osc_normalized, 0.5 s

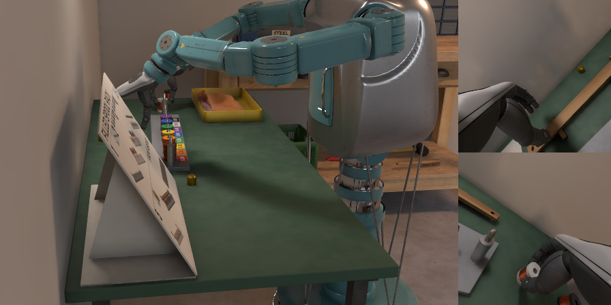R 560 -367 36, 7 -2 -100, 94 -34 7, 27, tips 15 25 124, 21 66 125, 4 68 126. L 671 109 106, 3 0 -100, -99 10 -3, 48, tips 15 -16 125, 22 -78 125, 4 -78 126. Base. Camera 691 1512 535, -18 -92 -34, -98 18 3

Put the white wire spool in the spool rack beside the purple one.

[0.000, 0.000, 0.079, 0.000, 0.000, 0.000, 0.76, 0.000, 0.012, -0.005, 0.000, 0.000, 0.000, -0.001, -0.006, -0.001, 0.000, 0.000, 0.000, 0.000, 0.000, 0.000, 0.00, 0.000, 0.000, 0.000, 0.000, 0.000, 0.000, 0.000, 0.000, 0.000, 0.000, 0.000, 0.000]
